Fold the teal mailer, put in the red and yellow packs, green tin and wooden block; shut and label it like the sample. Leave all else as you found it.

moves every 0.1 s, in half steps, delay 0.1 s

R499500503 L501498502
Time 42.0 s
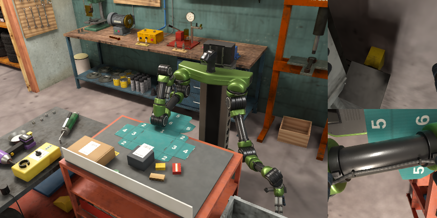C532 R502742693500600500449500414126t500425646i512574647m488574647e480768653 L660851524512588454553533578126t500575645i512426647m488426647e629823617

R499498503 L501494502
R499490503e500494500 L501488502e499490498
R499478503e500482500 L499476503e499478498
R501466504e500468500 L498464501e500464500
R501454504e500458500 L499452503e499452498
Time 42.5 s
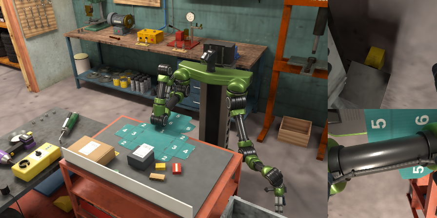C532 R502741693500600500449500414126t500425646i512574647m488574647e480766653 L660850524512588454553533578126t500575645i512426647m488426647e629822617

R501444504e500448500 L501442502e499444498
R499434503e500436500 L501430502e499440496
R499432503e500436500 L501430502e501440496
R499436503e500440500 L499434503e499442496
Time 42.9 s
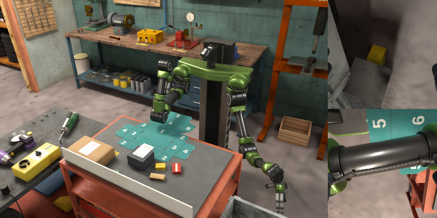C532 R502733693500600500449500414126t500425646i512574647m488574647e480758653 L660841524512588454553533578126t500575645i512426647m488426647e629814617

R499442503e500444500 L499440503e499442498
R499444503e500446500 L499440503e499442498
R499442503e500446500 L501440502e499442498
R499444504e500446500 L501442502e499442498
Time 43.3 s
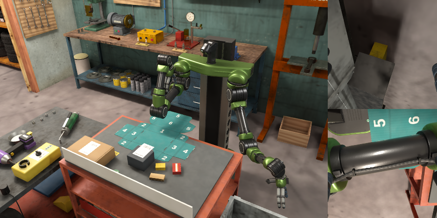C532 R502723693500600500449500414126t500425646i512574647m488574647e480748653 L660831524512588454553533578126t500575645i512426647m488426647e629805616

R499442504e500446500 L501440502e499442498
R499444504e500448500 L499442503e499442498
R499442503e500446500 L499440503e499442498
R499444503e500448500 L499442503e499442498
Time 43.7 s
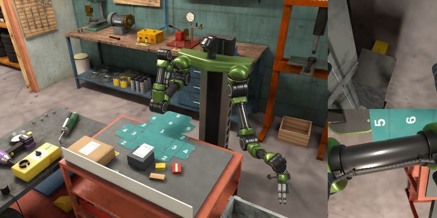C532 R502714693500600500449500414126t500425646i512574647m488574647e480739653 L660822524512588454553533578126t500575645i512426647m488426647e629796616

R501444502e500446500 L499442503e499442498
R501446504e500448500 L501444502e499442498
R501444504e500448500 L501442502e499442498
R499444504e500448500 L501442502e499442498
